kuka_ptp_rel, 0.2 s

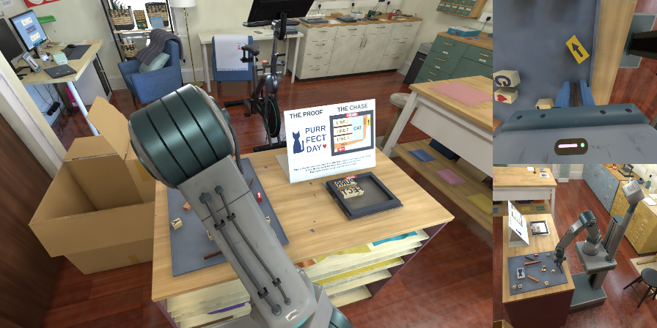R joints -42 30 -34 138 46 23 52, 383 69 27, -1 0 -100, -99 -10 1, 20. Torso joints 561. Base. Camera 4 126 719, 72 -21 -67, -29 -96 0

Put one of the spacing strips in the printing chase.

PTP_REL {A1 0.11, A2 0.23, A3 0.22, A4 -0.03, A5 0.23, A6 -0.15, A7 -0.12}
GRIP(0.1)
